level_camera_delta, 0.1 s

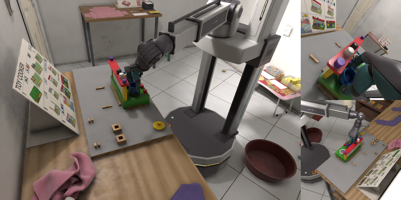R -55 519 780, 1 100 1, -49 0 87, 52, tips 15 10 123, 24 72 123, 6 82 123, -8 28 64, -17 31 56. Base. Camera 1473, 2 61 79, 100 -4 0

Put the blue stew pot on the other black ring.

R500503500500500499485t501513498i499488498m500494499r500500499l501500502
